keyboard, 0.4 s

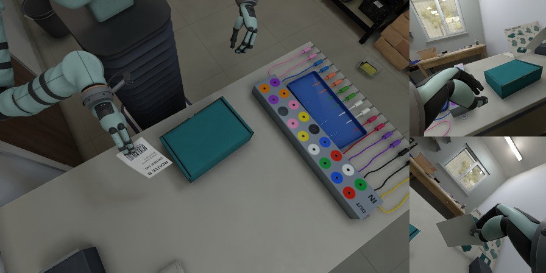R -168 480 148, 30 76 -58, 36 -66 -66, 0, tips 13 36 104, 14 44 105, 3 42 105. L 92 536 482, -39 81 -44, -55 17 81, 14, tips 12 -26 104, 18 -53 105, 4 -53 105. Base. Camera 697, 0 94 34, 100 0 0

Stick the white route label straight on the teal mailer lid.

R> d74 r2 w51 i2 q3 j2 thumb -1 0 0 middle 1 1 0
